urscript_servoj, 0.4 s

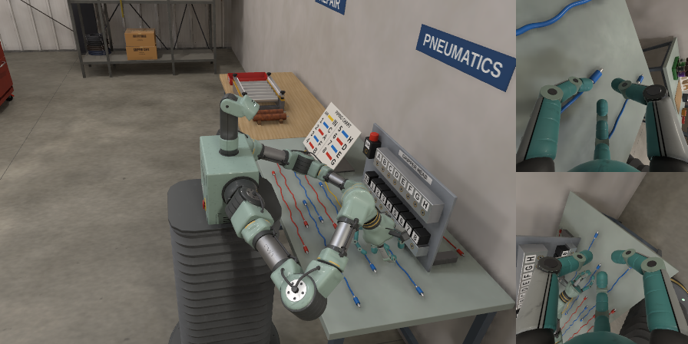R joints 59 80 -24 125 -137 115 0, 450 -427 331, 62 0 -79, -79 0 -62, 31, tips 0 -24 147, 20 12 146, -20 12 146. L joints 68 8 -82 63 -88 55 -68, 564 -156 61, -1 -77 -64, -1 -64 77, 31, tips 0 24 146, 20 -12 146, -20 -11 146. Torso joints 406. Base. Camera -142 -1183 1112, 19 83 -52, 98 -20 4
servoj([1.0341, 1.3882, -0.4170, 2.1756, -2.3986, 1.9999, 0.0078]) # right
rq_move(199) # right
set_thumb([0.000, -0.024, 0.147]) # right
set_index([0.020, 0.012, 0.146]) # right
set_middle([-0.020, 0.012, 0.146]) # right
servoj([1.1924, 0.1375, -1.4238, 1.1064, -1.5389, 0.9656, -1.1844]) # left
rq_move(199) # left
set_thumb([0.000, 0.024, 0.146]) # left
set_index([0.020, -0.012, 0.146]) # left
set_middle([-0.020, -0.011, 0.146]) # left
set_torso([0.406])
set_base([0.000, 0.000, 0.0000])

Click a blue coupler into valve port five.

set_thumb([0.000, -0.023, 0.147]) # right
set_index([0.021, 0.012, 0.146]) # right
set_middle([-0.021, 0.012, 0.146]) # right
servoj([1.1546, 0.0509, -1.4237, 1.0028, -1.5464, 0.9168, -1.1967]) # left
set_index([0.021, -0.012, 0.146]) # left
set_middle([-0.021, -0.012, 0.146]) # left
